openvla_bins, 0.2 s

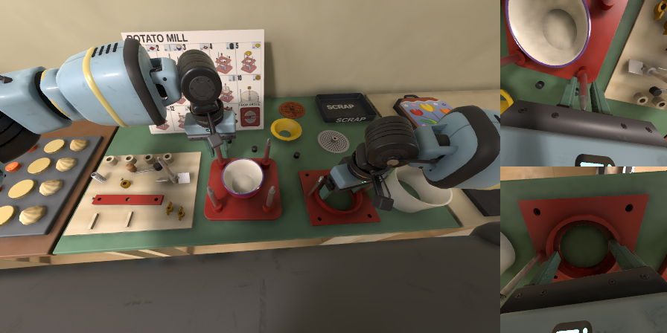R 249 73 470, 1 55 83, -97 21 -12, 93. L -89 -41 470, 1 56 83, -100 6 -3, 26. Base. Head -4 56. Camera 454, 0 -55 -83

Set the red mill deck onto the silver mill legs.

128 129 129 128 128 128 224 128 128 128 128 128 128 61 128 128 128 128 128
